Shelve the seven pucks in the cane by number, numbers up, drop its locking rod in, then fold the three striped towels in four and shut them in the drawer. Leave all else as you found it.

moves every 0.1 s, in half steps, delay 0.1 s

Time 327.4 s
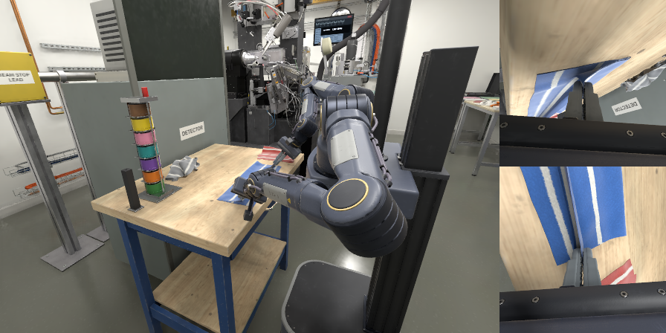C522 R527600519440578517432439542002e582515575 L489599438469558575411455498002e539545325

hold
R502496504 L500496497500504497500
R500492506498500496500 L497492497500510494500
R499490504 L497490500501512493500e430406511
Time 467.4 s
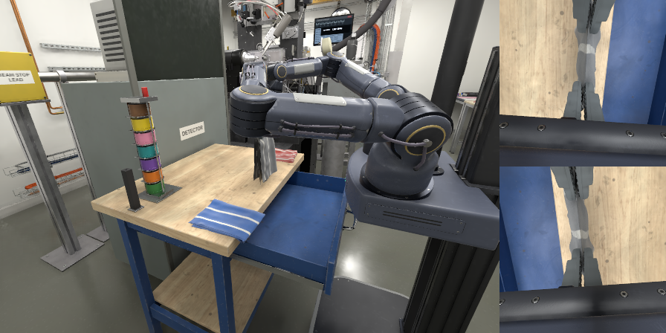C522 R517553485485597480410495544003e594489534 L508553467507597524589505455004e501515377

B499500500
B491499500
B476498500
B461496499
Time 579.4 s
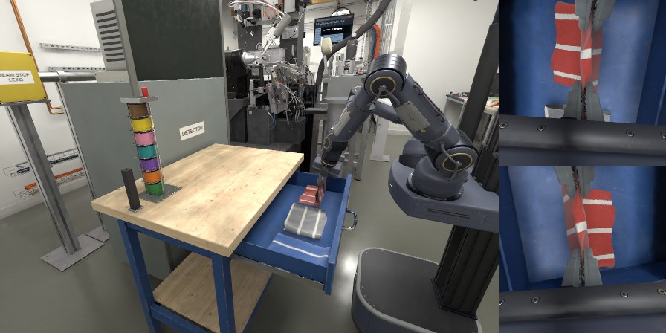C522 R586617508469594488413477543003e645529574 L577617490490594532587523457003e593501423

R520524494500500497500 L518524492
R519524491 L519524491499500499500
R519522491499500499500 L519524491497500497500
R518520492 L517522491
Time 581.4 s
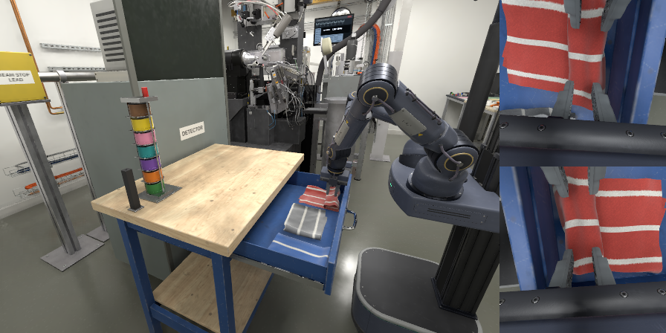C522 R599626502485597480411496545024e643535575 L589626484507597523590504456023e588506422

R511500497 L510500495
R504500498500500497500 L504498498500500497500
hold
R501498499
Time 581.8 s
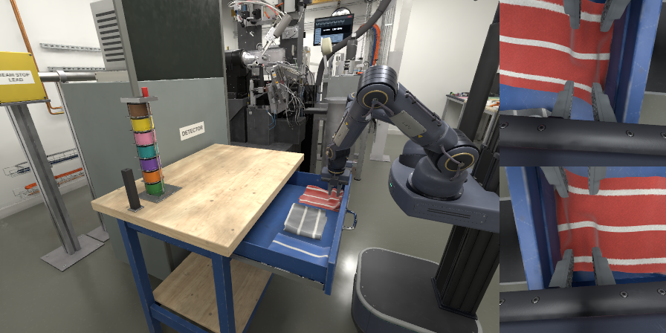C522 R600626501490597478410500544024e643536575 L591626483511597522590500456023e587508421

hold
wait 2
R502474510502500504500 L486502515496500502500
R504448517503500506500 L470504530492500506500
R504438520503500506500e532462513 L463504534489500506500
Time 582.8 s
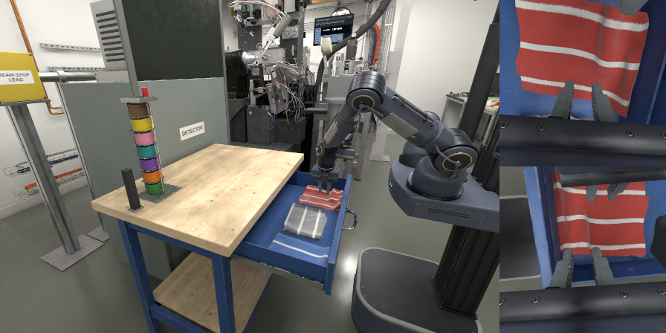C522 R601610506483597481411493544024e651525578 L581627491507599513590500456023e585512431

R529454540 L493520529490500507500
R534458545e566478528 L501522528489500506500
R536458547e569480525 L501522528489500506500
R534460545500500500500e570478521 L498522523492500506500
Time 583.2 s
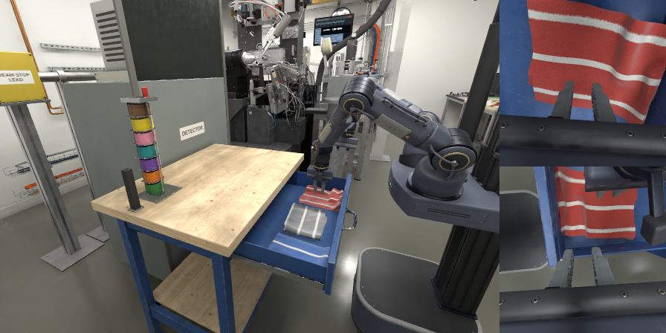C522 R606600515482597482411492544024e664518582 L579631498503600505590500456023e584516442

R536458547e571478517 L499522518493500505500
R534458545e571480514 L500520508
R534458545e571482508 L502516504
R534458545e574484505 L501516501
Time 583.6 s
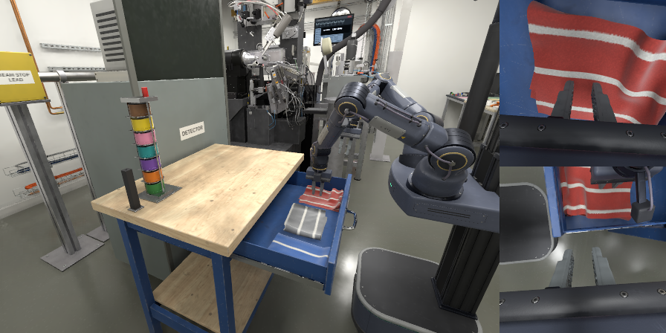C522 R613591525482597482411491544024e680513586 L578636502500600500590500456023e584519450

R534458545e571486503 L501516499
R533460544e568488500 L501514499
R531462540e562492497 L501512499
R521476525e537496498 L501508499
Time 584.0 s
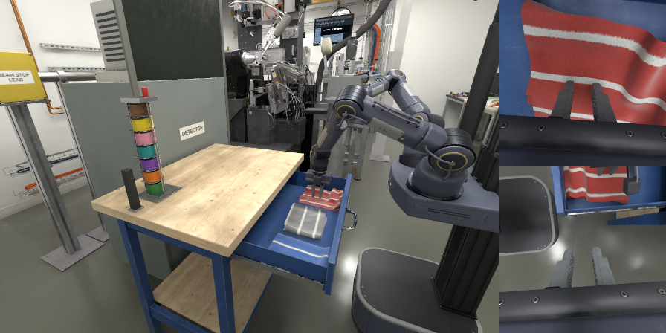C522 R621582535482597482411491544024e697509587 L578640503500600500590500456023e583522452

hold
hold
hold
R501498499
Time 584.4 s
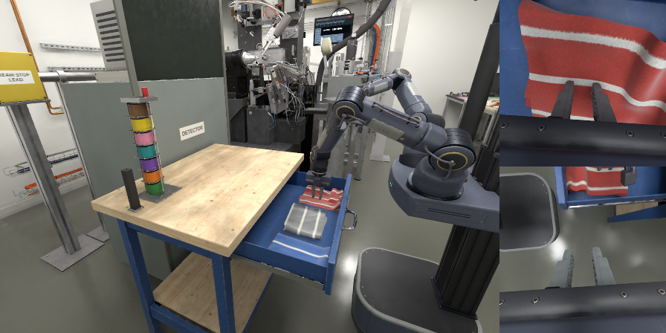C522 R623579539482597482411492544024e701509586 L578641503500600500590500456023e583522452

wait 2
L500502497
L499502499
L494502500
L492502503
L489502503
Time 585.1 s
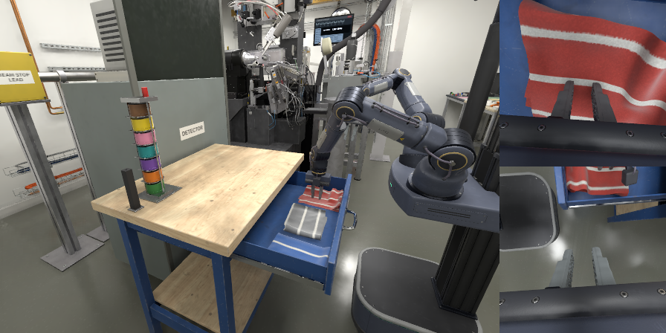C522 R623579539482597482411492544024e701509586 L578641503500600500590500456023e583523452

L489502503
L489502503
L489502503
L489502503
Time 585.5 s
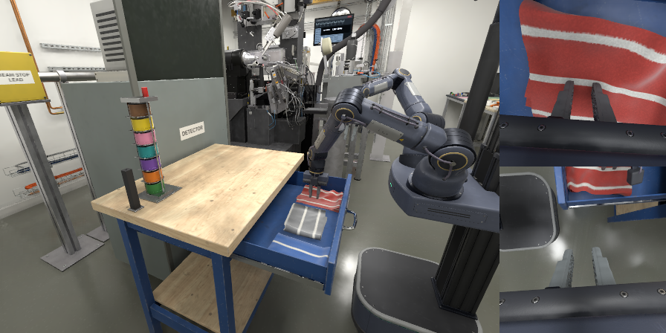C522 R623579539482597482411492544024e701509586 L575641504500600500590500456023e582524452

L489502503
L489502503
L489502503
L489502503
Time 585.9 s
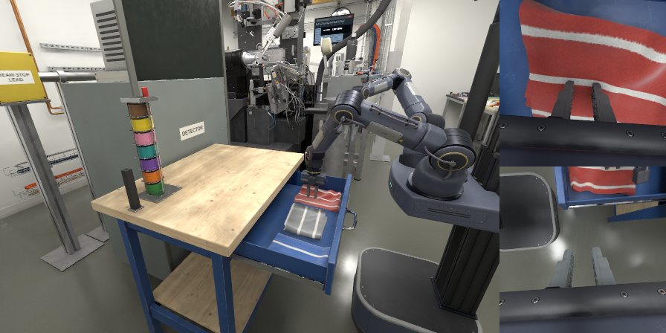C522 R623579539482597482411492544024e701509586 L573641505500600500590500456023e582525452

L490502505
hold
hold
hold
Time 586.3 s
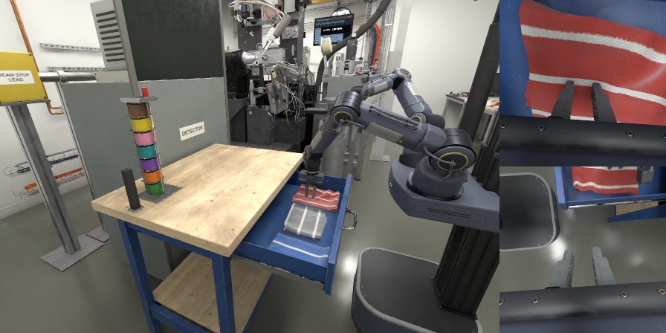C522 R623579539482597482411492544024e701509586 L571641506500600500590500456023e582526452

L501490499e497500492
L503476497
L503466494
L505458494
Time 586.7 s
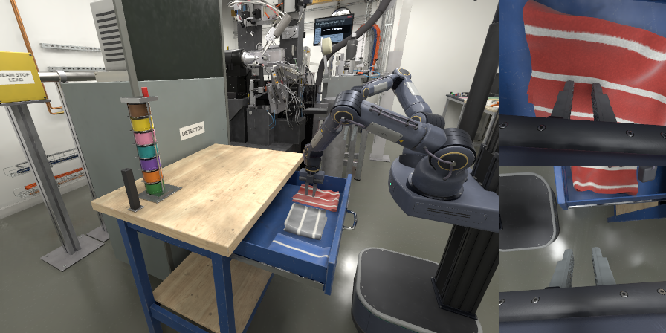C522 R623579539482597482411492544024e701509586 L571637506500600500590500456023e582524450

L507446490
L508434483
L510426477
L513426474
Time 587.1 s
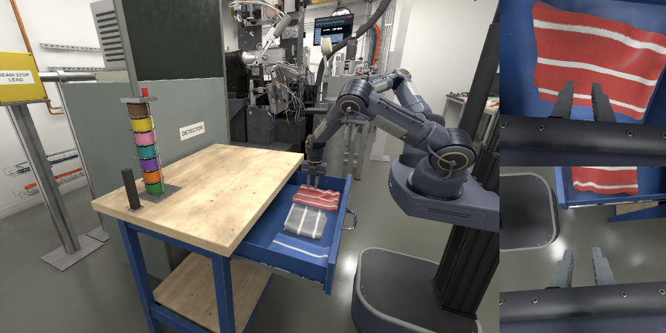C522 R623579539482597482411492544024e701509586 L573624503500600500590501456023e585514444

L514426470
L514430464500500500503
L512438451502500504500
L512454440503500508506
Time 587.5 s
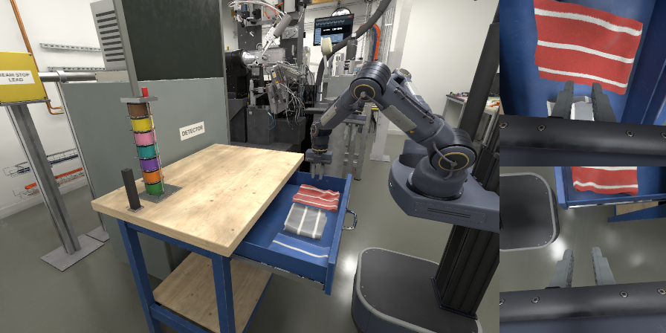C522 R623579539482597482411492544024e701509586 L575609495498600501590502456024e592502434

L510462430505500513500
L510468425508500512503
L508470423506500511500
L510472425505500513500
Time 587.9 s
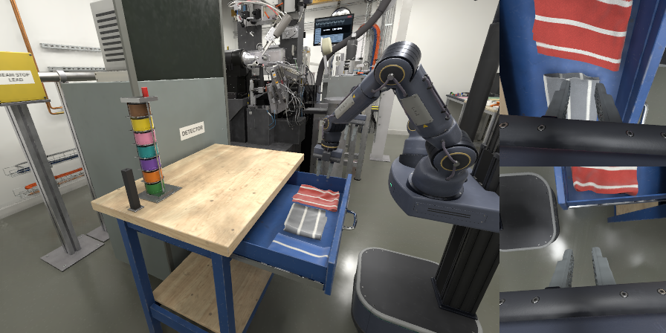C522 R623579539482597482411492544024e701509586 L577602481490599505589511456032e600494423

L508472426505500513500
L508472429506500511500
L507482457
L502494486500500503505
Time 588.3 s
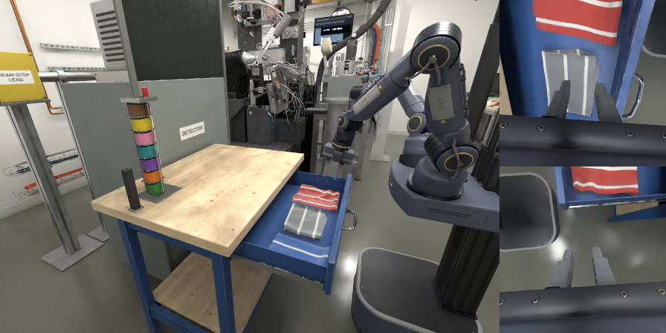C522 R623579538482597482411492544024e701509586 L579596466482598509588521457032e614486410

hold
hold
hold
hold
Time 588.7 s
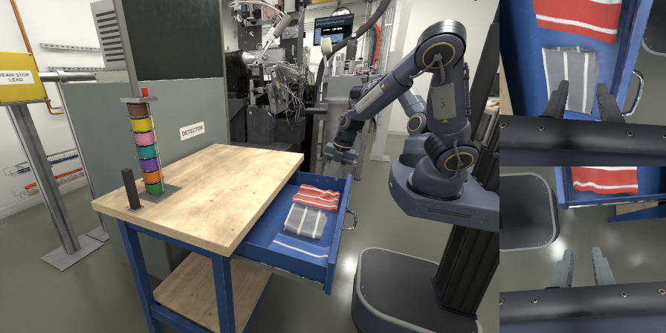C522 R623579538482597482411492544024e701509586 L579596465481598509588521457037e615485409

hold
B496502500
B485506500
L504498496500500500503 B470511500
B461515499
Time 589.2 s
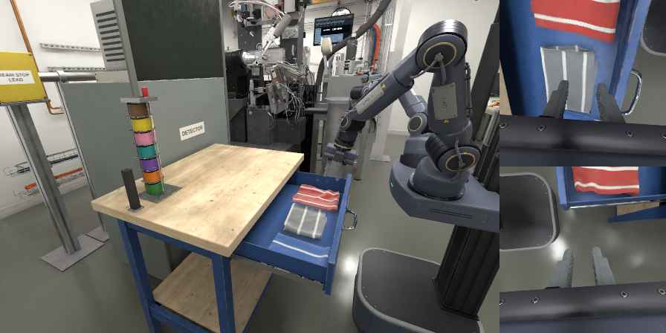C522 R624579537482597481411492544024e703509584 L580596464481598509588521456037e617485407

B459516499
L499500499500500500494 B466514500
B480508500
hold
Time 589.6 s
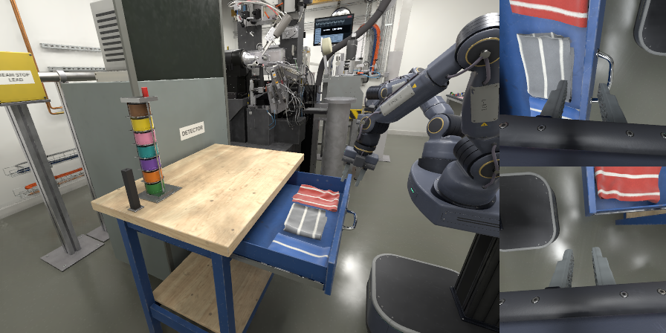C522 R638578522482597482411491544024e716509570 L594596449481598509588521456040e630485393

L497502506500500500504
L500500503
hold
hold
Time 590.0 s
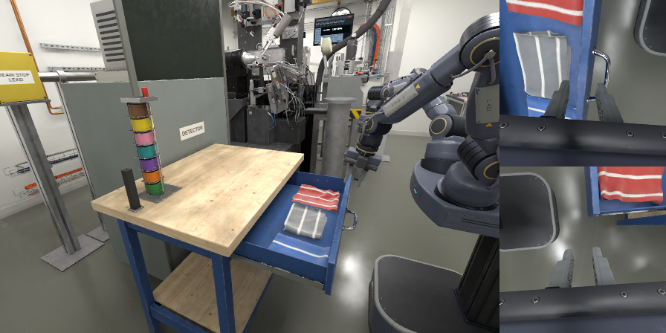C522 R638579523482597482411492544024e716509570 L593596450481598509588521456034e630485393

hold
hold
hold
hold
L509518484503500508500
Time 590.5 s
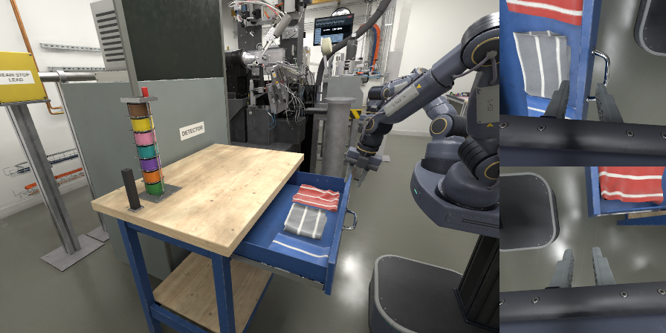C522 R638579522482597482411492544024e716509570 L594596449481598509587521456034e630485393

L516536468508500515503
L521540465508500515500
L520534469506500514500
L517534472506500514494
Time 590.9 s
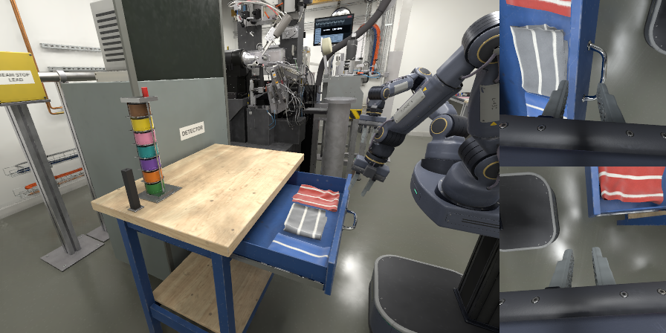C522 R638579522482597482411492544024e716509570 L597603444472595513585531458037e631484394

L515534475506500511500e474516493
L515534478506500511500e459532473
L509536481508500512505e445546463
L502540486506500514500e433562460
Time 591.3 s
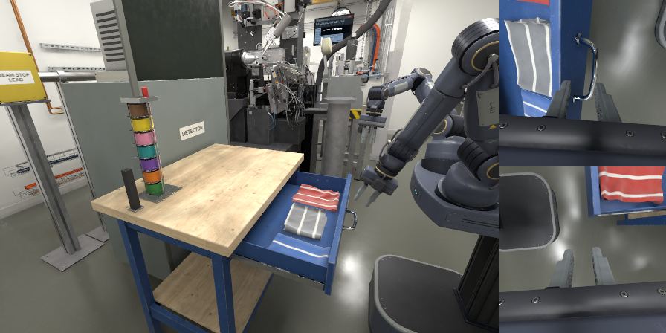C522 R638579522482597482411492544024e716509570 L600611439464592518582540459031e626487392

L500544489506500514500e428574463
L498544493506500514500
L497540494508500512500
L496540496506500511500
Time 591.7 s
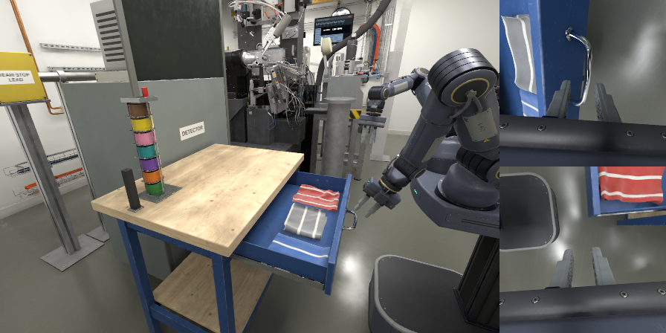C522 R638579522482597482411492544024e716509570 L599621437455587522578550461031e612502385

L493534499505500510500
L492528503
L490522505502500504500
L487520505e484540491
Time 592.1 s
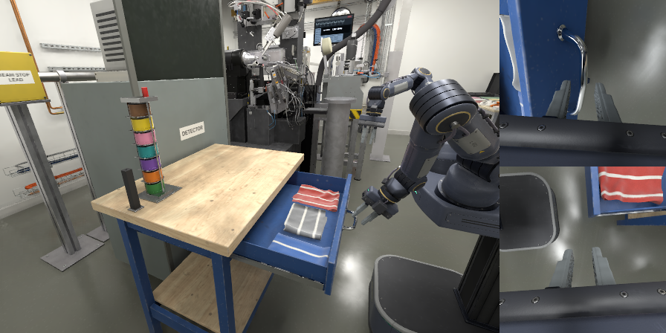C522 R638579522482597482411492544024e716509570 L597628437450583525575556463031e602518380

L487520505500500503500e485546478
L487520505500500503500e489554471
L493514505e495542476
L499506501501500501500e498518490
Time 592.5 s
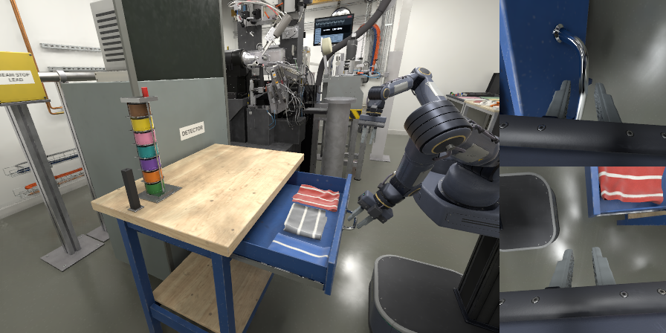C522 R638579522482597482411492544024e716509570 L594632438449582525574557463031e599526376

Le500504497
hold
L501498499500500500496
hold
hold
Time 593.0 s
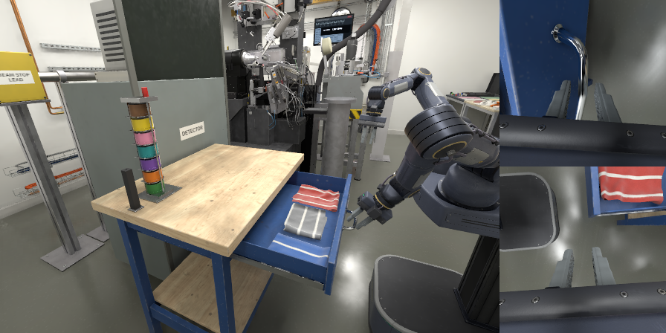C522 R638579522482597482411492544024e716509570 L594633438449582525573557464031e599529375

hold
L501498501500500500496
hold
L500500500500500500496
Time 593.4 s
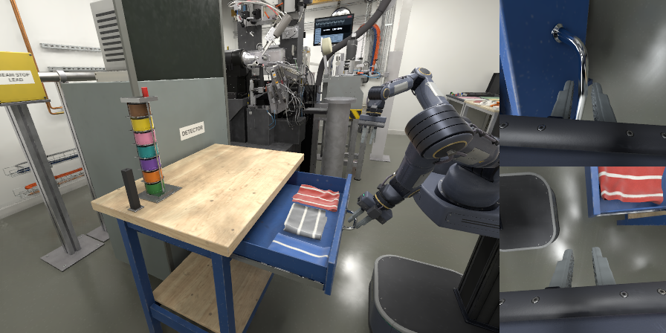C522 R638579522482597482411492544024e716509570 L594633438449582525574557464023e599529375

L501500499
L501500499500500500496
hold
L501498499500500500496
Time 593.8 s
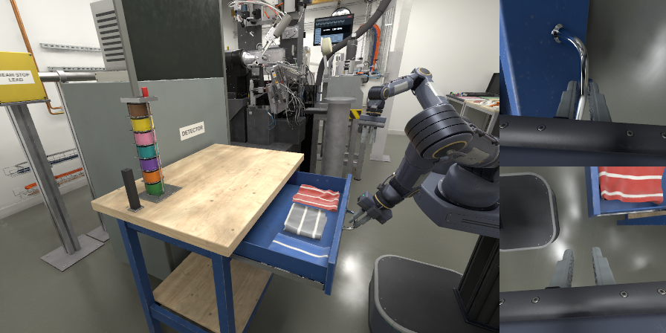C522 R638579522482597482411492544024e716509570 L594633438449582525574557464015e599529375

L503498500
L503498500500500500497
hold
L503498500501500501497
L503498500501500501497
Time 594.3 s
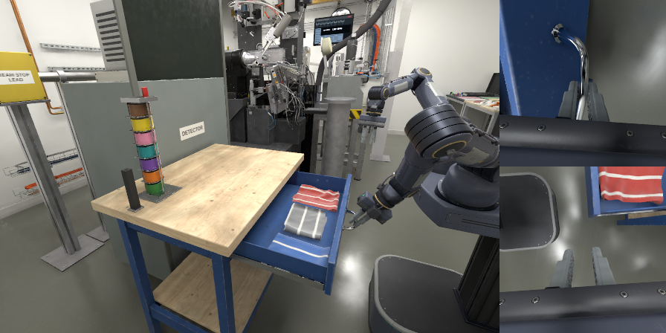C522 R638579522482597482411492544024e716509570 L594633438449582525574557463012e599529375

L503498500500500500497
L503498500500498500497
L503498500501498499497
hold
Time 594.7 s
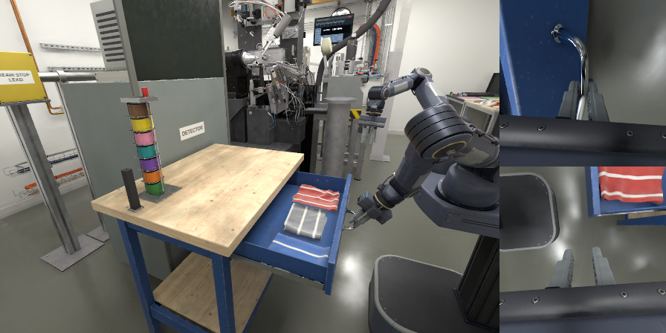C522 R638579522482597482411492544024e716509570 L594633438448582525573557463012e599529375

hold
hold
L497498503503500500500e504510487
L492498506504502501500e507520471
L481498512507502504500e511538456
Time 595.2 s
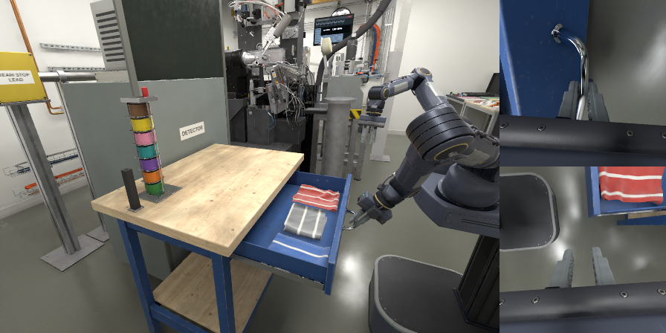C522 R638579522482597482411492544024e716509570 L594633438448582526573558463012e600530374

L472498515509502505500e517554443
L467496518510502507500e524568432
L464496521512504508500e528580437
L460496523513504509500e534590436
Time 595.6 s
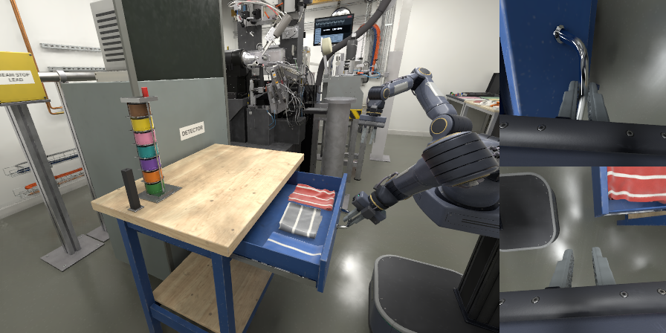C522 R638579522482597482411492544024e716509570 L587633442446578533569563465012e605544359

L461496521513504509500e536588446
L463496523512504508500e535586456
L461496521512504508500e535586467
L461496521513504509497e533578476
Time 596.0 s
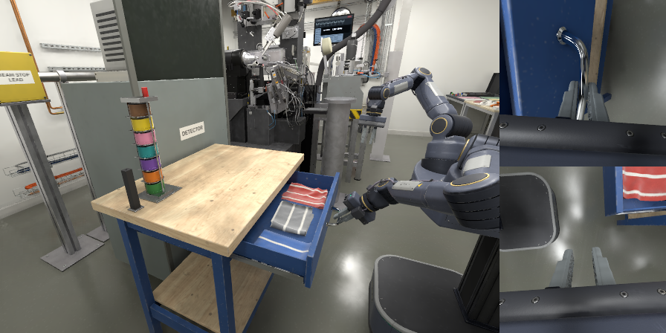C522 R638579522482597482411492544024e716509570 L580632446444572540565569467012e610557351

L464496521512504511500e529572483
L463494520512504511500e527568492
L464494521512504508500e524562495
L464494521510504509500e520556499
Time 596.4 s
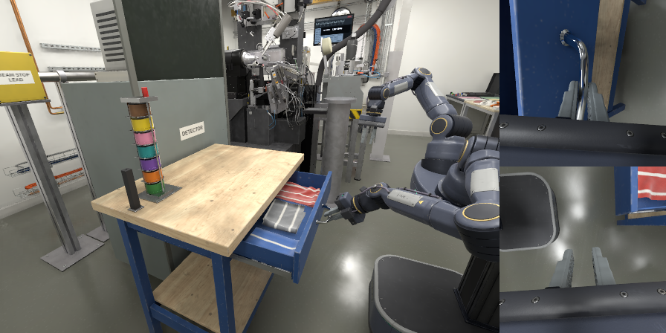C522 R638579522482597482411492544024e716509570 L571632451441564549558576471012e618575347

L464494521510504509500e517552502
L465494520509502511497e517558508
L463494520509500511500e520568513
L464494519506498511497e521572519
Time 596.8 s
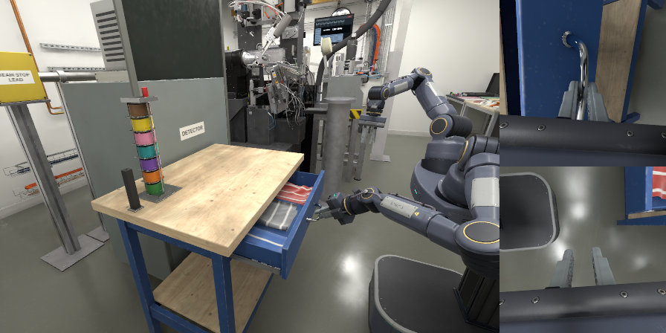C522 R638579522482597482411492544024e716509570 L563631455438557554552582474012e621587349

L464494519506498511500e524574524
L464494519506498511500e524572527
L464494519506498511500e521566530
L464494519508498512500e520564535
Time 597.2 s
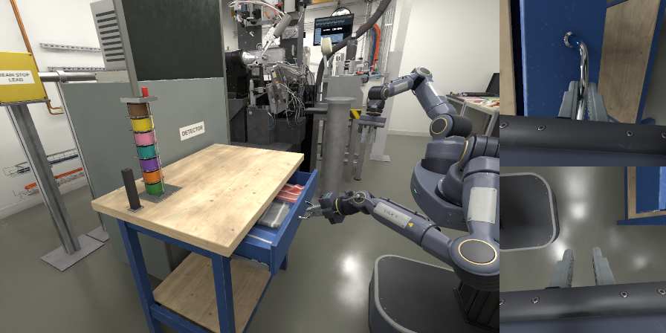C522 R638579522482597482411492544024e716509570 L556631458434550556546586477012e624597353

L465494520508500512500e519558536
L464494519506500511500e519556539
L465494520507498510500e514550540
L467494518507498510500e512544541
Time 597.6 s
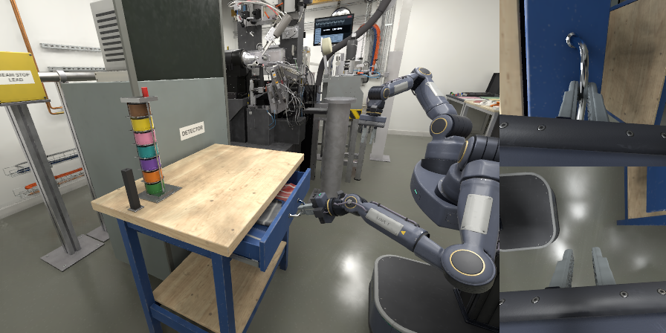C522 R638579522482597482411492544024e716509570 L548631462431543558539590480011e628609360

L467494518506498511500e510540542
L465494520506498511500e506534541
L464492519507500510500e497524536
L464492519506500508500
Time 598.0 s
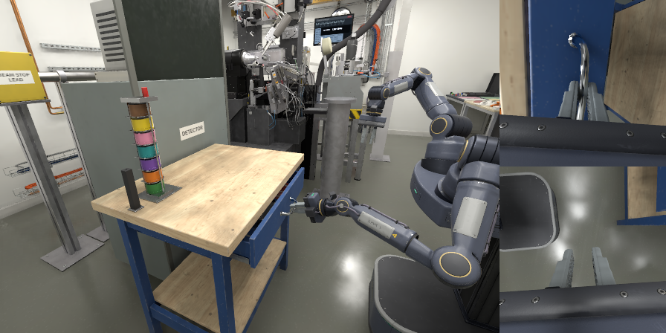C522 R638579522482597482411492544024e716509570 L540630466427535559532593484011e629617368

L465492517505500507500
L465492517505500507500
L465492517505498507497
L470492515504498504500
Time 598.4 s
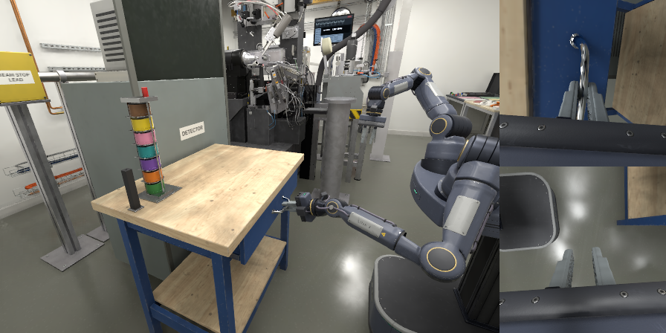C522 R638579522482597482411492544024e717509570 L531630471426530560527595486011e624618375

L475492512504500504500
L478492509504500504500
L481492509
L483492506502498504500
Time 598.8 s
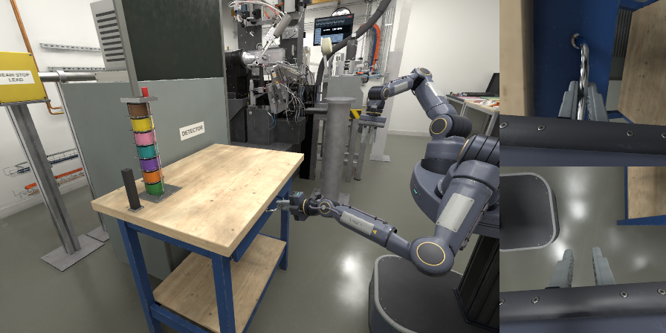C522 R638579522482597482411492544024e717509570 L525630474426528561525596487011e620616378

L486492506503498506500
hold
L500492500
hold
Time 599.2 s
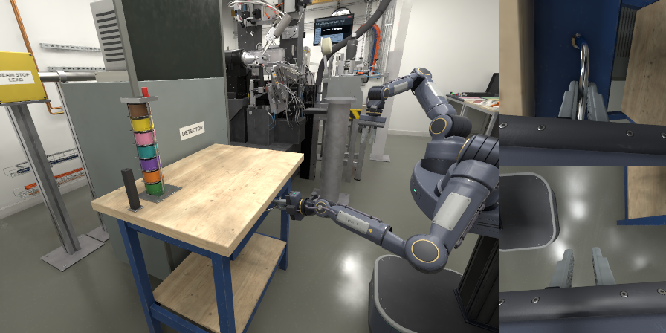C522 R638579522482597482411492544024e717509570 L523630475425526561523596488011e619617380

hold
L500494500
L496496502
L493496502
L494496503
L496496502
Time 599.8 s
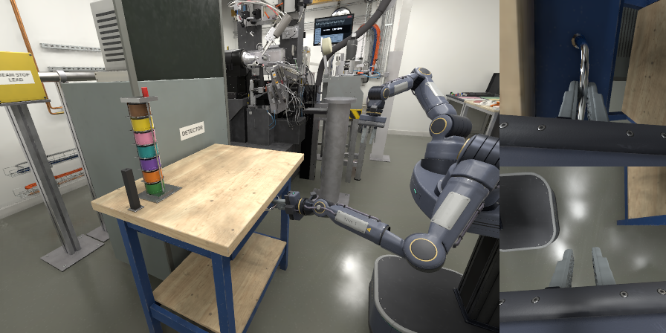C522 R638579522482597482411492544024e717509570 L522630475425526561523597488011e618616381

L493496502
L492496503
L490496505
hold
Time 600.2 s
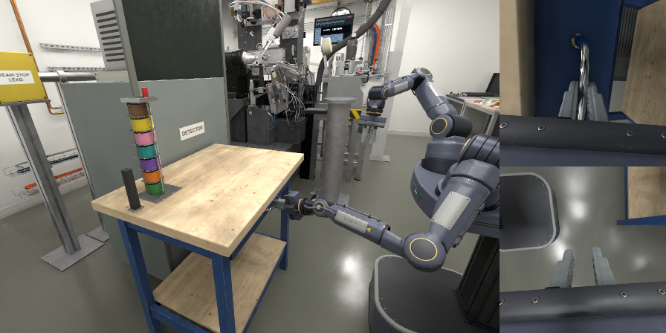C522 R638579522482597482411492544024e716509570 L522630475425526561523597488011e618616381

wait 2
L493496502501500501494
L497496500501500501523
L499496499
L497496500
hold
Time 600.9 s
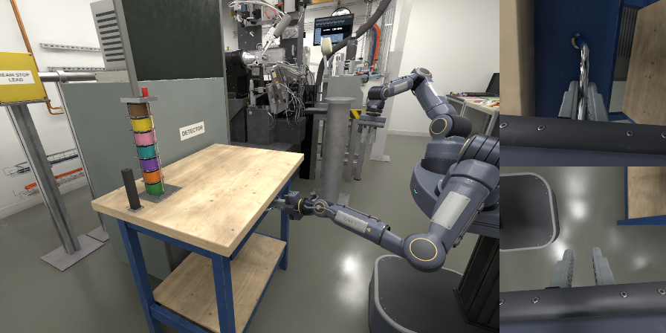C522 R638579522482597482411492544024e716509570 L522630475425525561523597488011e618616381

hold
hold
hold
hold
